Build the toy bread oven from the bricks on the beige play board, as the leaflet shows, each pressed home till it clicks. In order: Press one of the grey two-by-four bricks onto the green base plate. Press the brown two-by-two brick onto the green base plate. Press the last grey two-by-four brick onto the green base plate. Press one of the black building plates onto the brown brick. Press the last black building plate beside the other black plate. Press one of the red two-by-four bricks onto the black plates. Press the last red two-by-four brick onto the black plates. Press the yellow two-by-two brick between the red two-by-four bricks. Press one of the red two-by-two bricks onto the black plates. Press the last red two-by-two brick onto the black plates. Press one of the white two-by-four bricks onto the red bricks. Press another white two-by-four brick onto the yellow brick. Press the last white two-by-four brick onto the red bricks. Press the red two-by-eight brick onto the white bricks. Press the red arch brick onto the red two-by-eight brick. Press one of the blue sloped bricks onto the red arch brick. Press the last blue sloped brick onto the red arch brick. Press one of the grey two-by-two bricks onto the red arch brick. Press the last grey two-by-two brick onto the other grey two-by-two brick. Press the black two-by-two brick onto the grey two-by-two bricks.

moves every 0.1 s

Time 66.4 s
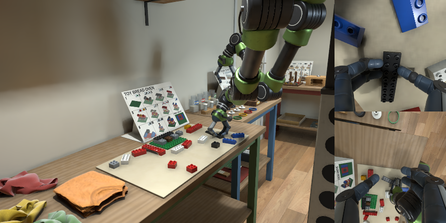C514 R585555630502600499590498456044t500469645i512530647m488530647e624561567 L565623582495600497413495452024t500521629i512480631m488479631e576545509

Lt500499500i500501500m500501500
Lt500498499i500502499m500502499
Lt500498498
L500496498t500496499i500503499m500503499
L499489498t500497499
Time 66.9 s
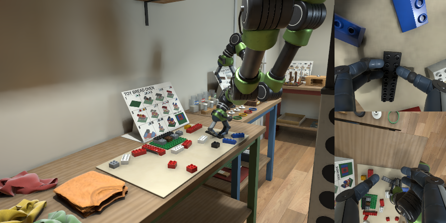C514 R585556630502600499590498456044t500469645i512530647m488530647e624561567 L566623582495600497412495452021t500519629i512481630m488481630e576545509

L489479495501506501500
L472469490502515502500i500503499m500503499
L454466483503524504500t500496498
L440470478503530505500
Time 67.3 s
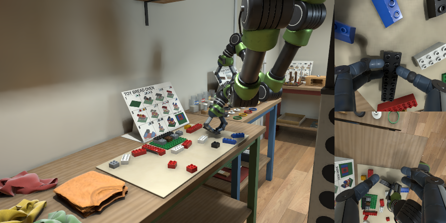C514 R585556631502600499590498456044t500469645i512530647m488530647e624561567 L560616581494600499408495460021t500519629i512481631m488481631e573552500

L432477476503533507500
L428484475503535508500t500495497i500504498m500504498
L427488475503536509500
L427491474502536509500
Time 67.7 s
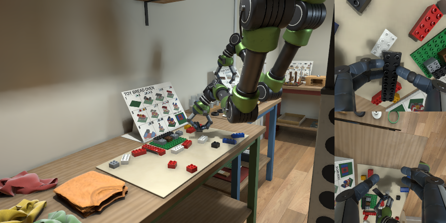C514 R585555630502600499590498456044t500469645i512530647m488530647e624561567 L538609575490599506401490497021t500519629i512481631m488481631e567562484

L427494474502536510500t500493497i500506498m500506498
L427498475501536511500
L427502475501536512500
L428507476501535512500
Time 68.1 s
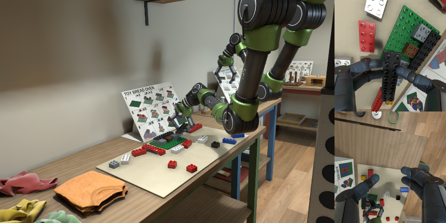C514 R585555630502600499590498456044t500469645i512530647m488530647e624561567 L511608567483598514411479541021t500519629i512481631m488481631e562566470

L439512479501530511500
L457516485501520508500
L476515491501511505500
hold
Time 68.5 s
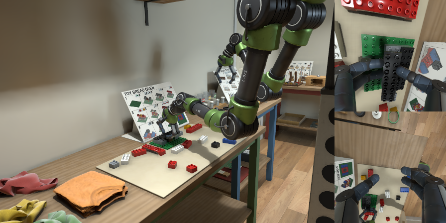C514 R585555630502600499590498456044t500469645i512530647m488530647e624561567 L494612563479596520428471563021t500519629i512481631m488481631e559568464

hold
hold
hold
L499501499
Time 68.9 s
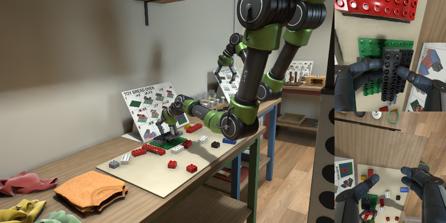C514 R585555630502600499590498456044t500469645i512530647m488530647e624561567 L493613563478595521429470564021t500519629i512481631m488481631e559568464

L498503500
hold
L499502500
hold
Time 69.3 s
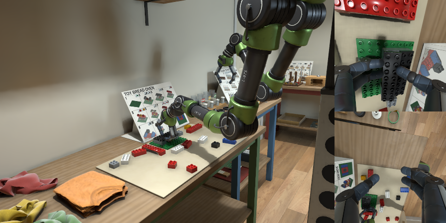C514 R585556630502600499590498456044t500469645i512530647m488530647e624561567 L492615563478595520429470564021t500519629i512481631m488481631e559568464

L500500500
L500501499
L500502499
L500503499
hold
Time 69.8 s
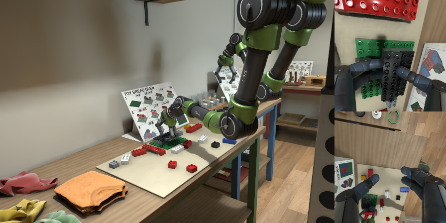C514 R585555630502600499590498456044t500469645i512530647m488530647e624561567 L492615563478595521429470564021t500519629i512481631m488481631e559568464

L501502499
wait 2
L500501499t500494497i500504498m500504498
Lt500498499i500501499m500501499
L500500499t500501500i500499500m500499500
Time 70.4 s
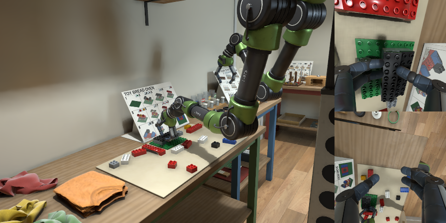C514 R585555630502600499590498456044t500469645i512530647m488530647e624561567 L492615563478595521429470564021t500519629i512481631m488481631e559568464

Lt500503500i500498500m500498500
L501497499t500504500i500496500m500496500
L501493500499500499500t500505500i500495500m500495500
L501489505498501498500t500504500i500495500m500495500
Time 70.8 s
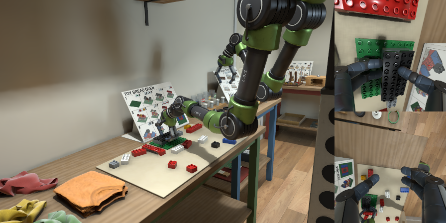C514 R585556630502600499590498456044t500469645i512530647m488530647e624561567 L492615563478595520429470564028t500523629i512478631m488478631e559568465

L500487513496501496500t500503500i500497500m500497500
L500491524493500492500
L500497532491500489500
L500503526493500491500
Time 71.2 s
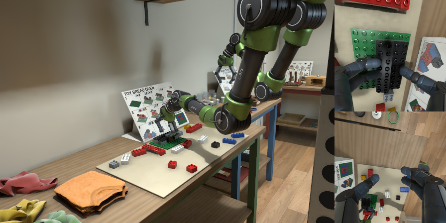C514 R585555630502600499590498456044t500469645i512530647m488530647e624561567 L493612570485598514428480566034t500526629i512475631m488475631e554564474

L500509514
L501514504
L501517500500500499500
L501521499
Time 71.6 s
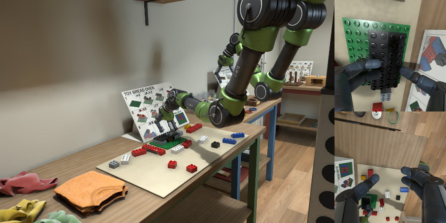C514 R585555630502600499590498456044t500469645i512530647m488530647e624561567 L493614574489599510427485567033t500526629i512476629m488476629e552561480

L501524499m500498503
L500523499i500498504
L500523499i500496506m500496506
Lm500494507
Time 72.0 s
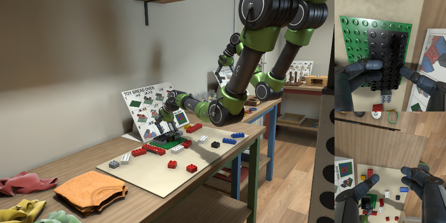C514 R585555630502600499590498456044t500469645i512530647m488530647e624560567 L493615574491599510427486567030t500526629i512479626m488478626e551561481

Li500494508m500494508
Li500493508m500493508
Li500492509m500492509
Li500491510m500491510
Li500490510m500490510
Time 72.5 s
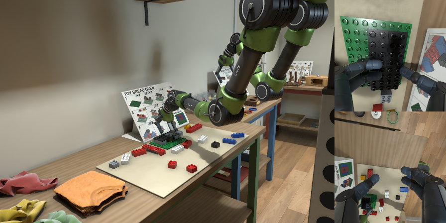C514 R586555630501600499590498456044t500469645i512530647m488530647e624561567 L493615574491599509427487568031t500526629i512478627m488478627e551560481

L501515497i500490510m500490510
L501503497i500489510m500489510
L501488497i500488510m500488510
L501475497m500488508
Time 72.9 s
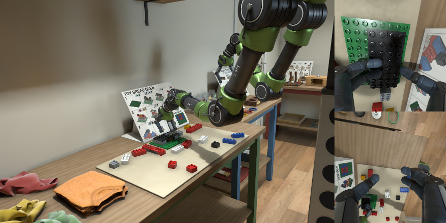C514 R585556630502600499590498456044t500469645i512530647m488530647e624561568 L493614574491599509427487567033t500526629i512476633m488476633e551561481

L502471496i500489505
L502475496i500499499m500500498
Li500506494m500507494
L501495498i500508493m500508493
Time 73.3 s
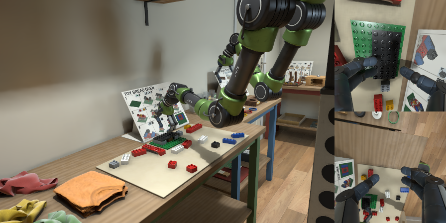C514 R585555631502600499590498456044t500469645i512530647m488530647e624561568 L493607574490599510427486567041t500526629i512468637m488468636e552562480

Li500506495
hold
hold
hold
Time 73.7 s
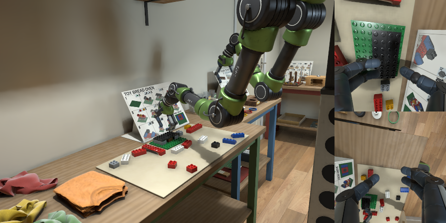C514 R585556631502600499590498456044t500469645i512530647m488530647e624561568 L493606574490599510427486567034t500526629i512475631m488475631e552561480

Lt500502502i500498502m500498502
Lt500513511i500488510m500488510
Lt500531517i500470517m500470517
Lt500541514i500463514m500463514
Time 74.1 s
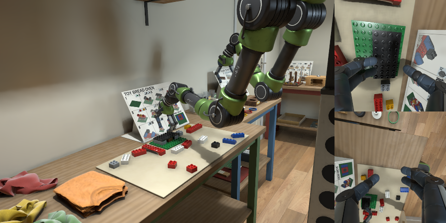C514 R585555630502600499590498456044t500469645i512530647m488530647e624561567 L493606573490599510427486567060t500539640i512462641m488462641e552561480

Lt500535506i500468507m500468507
Li500483501
Lt500509499i500489499m500489499
Lt500503499
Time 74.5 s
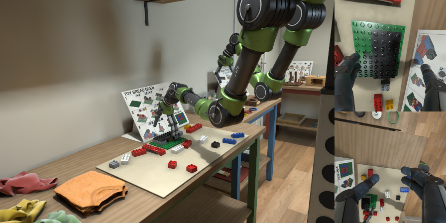C514 R585555630502600499590498456044t500469645i512530647m488530647e624561567 L493606574490599510427486567126t500574646i512430648m488429648e552561480

Lm500497499
R499501500502497499500 L499497498501496500500t500492499i500508499m500508499
R496503504507491497500 L498493496504490500500t500488500i500512500m500512500
R491505509513481494500 L497491493509479500500t500489499i500510499m500511499
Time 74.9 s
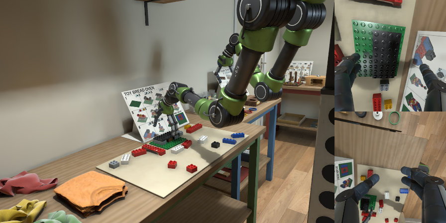C514 R585556631502600500591498458044t500469645i512530647m488530647e624561567 L493606573490599510426485565122t500571646i512431648m488431647e552562479

R485506515521471491500 L495490490515467501500t500489499i500510499m500511499
R478506519527462488500 L494491487519457500500t500488500i500510500m500511500
R472504521530458486500 L493493486521451498500t500487500i500511500m500512500
R466502520531456486500 L491494486523449495500t500487500i500512500m500512500
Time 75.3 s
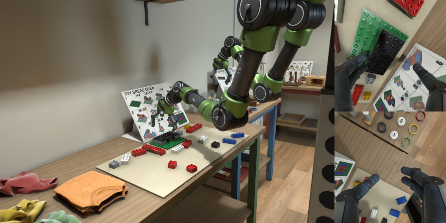C514 R579558638510595530599491495044t500469645i512530647m488530647e621561564 L491603570484596523405478523090t500554645i512446647m488447647e555564476

R462499517532455486500 L491495486523449493500t500488500i500511500m500512500
R457497513532455486500 L491496486523450490500t500487500i500512500m500512500
R454494509532455486500 L491496486523450488500t500488500i500512500m500512500
R450493503531455487500 L491497485524450486500t500488500i500512500m500512500
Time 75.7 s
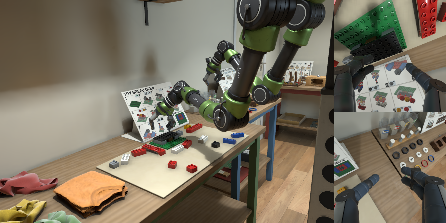C514 R565557645501576564587467537044t500469645i512530647m488530647e619562560 L488601566477590537408492462061t500538645i512460647m488461647e555564475

R447492497531455487500 L491497485524451485500t500495500i500511500m500505500
R445493490531455487500 L491498485524452483500t500496500i500505500m500505500
R444492484531455487500 L491498486523452482500t500499500i500501500m500501500
R444493478531456487500 L491498486522452480500t500495499i500502499m500504499
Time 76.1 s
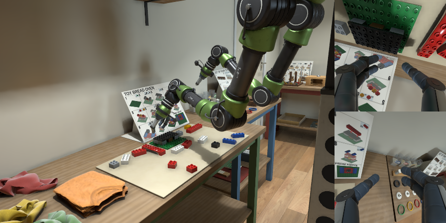C514 R549555645478556580558442557044t500469645i512530647m488530647e617563556 L485601563472585545438520424047t500532645i512469647m488468647e552563476

R445495472530456487500 L491498486522453479500t500499500i500502500m500502500
R446498465530456487500 L490499485521453479500t500497499i500504499m500503499
R448500459530456487500 L491499485520453478500t500501500i500500501m500499500
R451502454530457487500 L491499486519452477500i500501500m500500501
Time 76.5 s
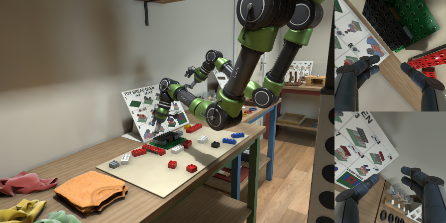C514 R527553635441533574513414549044t500469645i512530647m488530647e616564552 L481600558465580548500552414041t500529645i512471646m488471646e548562476

R455505450529457487500 L491499486519452477500t500501501i500500501m500500501
R459508446529457488500 L491499486519452477500
R463512443528457488500 L491500486519452478500
R468515441529457488500 L491500486518451478500
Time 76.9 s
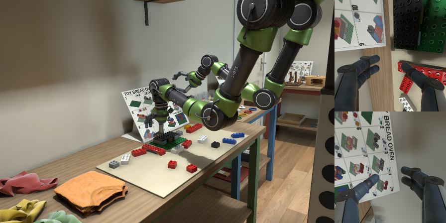C514 R513555621418525551484404521044t500469645i512530647m488530647e616565548 L478600554461580545551559438043t500531646i512471647m488470647e544562474

R473518439529458487500 L491500486518451478500
R479521438529458487500 L491500486518451477500
R484524438529458487500 L491501486517452477500
R489527438529457488500 L491501486517452477500
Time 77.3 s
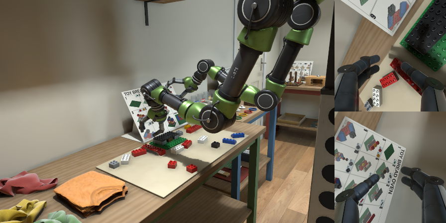C514 R501562598405530511468409472044t500469645i512530647m488530647e616566545 L474601549459583538589545496043t500531646i512471647m488471647e542562470

R494530439529457488500 L491501486516451476500
R500533442529457487500 L491501486515451476500
R505535445529457487500 L491501487514451476500
R510536448529456487500 L491502487513450477500
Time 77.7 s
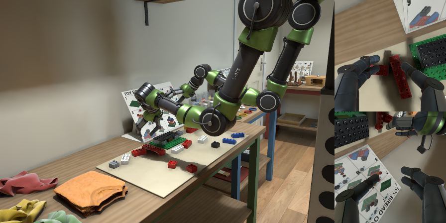C514 R500573578414547478480430432044t500469645i512530647m488530647e616566541 L470601545464589529584516552043t500531646i512471647m488471647e542563466

R514537452530456487500 L491503488511450477500
R518538457530456487500 L492503488509449478500
R521538462531455487500 L491503488507449478500
R523537468531455487500 L491503488505448479500
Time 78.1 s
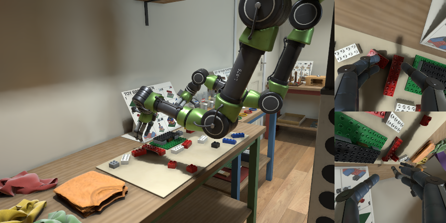C514 R503585563437567461507455411044t500469645i512530647m488530647e616567538 L467603541473594521548494587043t500531646i512471647m488471647e543564464

R525536474531455487500 L491504488502448480500
R525535480531455487500 L492506489499448480500
R525532486531455488500 L492507490495449480500
R524529491532455488500 L492508492493454483500
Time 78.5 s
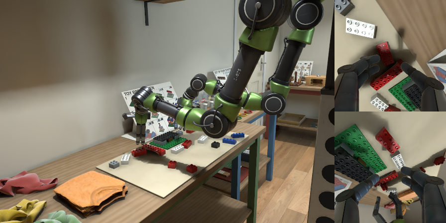C514 R512598554470588464549482415044t500469645i512530647m488530647e617567535 L464605537487599509489489599043t500531646i512471647m488471647e542564465

R522526495532455488500 L493510494493463487500
R518521498529460489500 L496509496495475492500
R513514501523468491500
R508508501516478494500 L501501499499494499500
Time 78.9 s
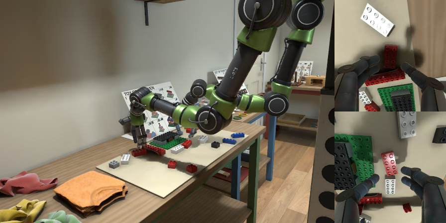C514 R519607553498600492585497448044t500469645i512530647m488530647e619568533 L462608535501600499449501586043t500531646i512471647m488471647e539562468

R505504501
hold
hold
R501499500
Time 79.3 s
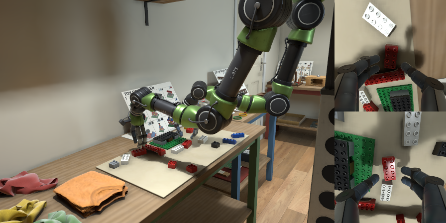C514 R520608554502600499590498456044t500469645i512530647m488530647e619568532 L462608535501600499447502585043t500531646i512471647m488471647e539562468

hold
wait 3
R502499501 L502499500
hold
hold
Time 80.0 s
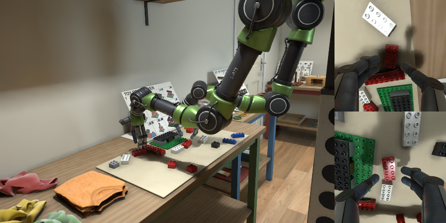C514 R521608554502600499590498456044t500469645i512530647m488530647e619568532 L462608535501600499447502585043t500531646i512471647m488471647e539562468

R501500500
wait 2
R500511499
R500522498
R500528498
